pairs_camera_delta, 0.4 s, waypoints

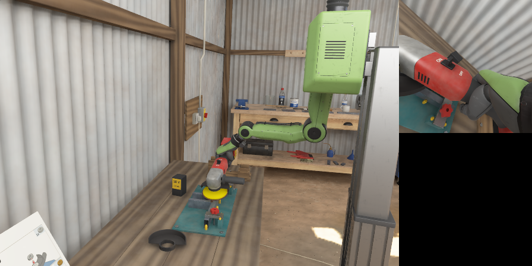R 118 163 1518, 5 92 38, -94 -8 32, 2, tips 15 35 122, 21 57 123, 4 47 122, -12 55 121. Base. Camera 1405, 2 -98 -21

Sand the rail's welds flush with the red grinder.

position x=-3 y=+0 z=-4 rotation rx=+0.4 ry=-1.3 rz=+0.0 grip=-2 thumb thumb_x=+4 thumb_y=+23 thumb_z=-9 index index_x=-1 index_y=-6 index_z=-2 middle middle_x=+0 middle_y=+0 middle_z=+0 ring ring_x=+0 ring_y=-1 ring_z=+0 | base forward=+0 left=+0 turn_left=+0.0
